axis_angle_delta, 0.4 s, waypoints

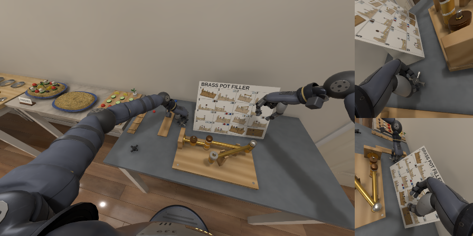R 540 -301 242, 0 0 -100, 70 71 0, 22, tips 15 29 124, 23 66 126, 7 65 125, -10 40 66, -22 39 60. L 634 65 18, 0 0 -100, -29 96 0, 5, tips 15 -33 124, 16 -63 125, 6 -43 69, -10 -40 61, -21 -39 55. Base. Camera 129 13 611, 67 11 -73, 16 -99 0

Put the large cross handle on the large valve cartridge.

right thumb: 0.0 0.0 0.0; index: 0.0 0.0 0.0; middle: 0.0 0.0 0.0; ring: 0.0 0.0 0.0; little: 0.0 0.0 0.0
left position: 0.0 0.0 0.9; gripper: 0.0; thumb: 0.1 -0.7 -0.2; index: 0.1 0.8 -0.2; middle: 0.0 0.0 -0.4; ring: 0.0 0.0 -0.3; little: 0.0 -0.1 -0.3
base: 0.0 0.0 0.0
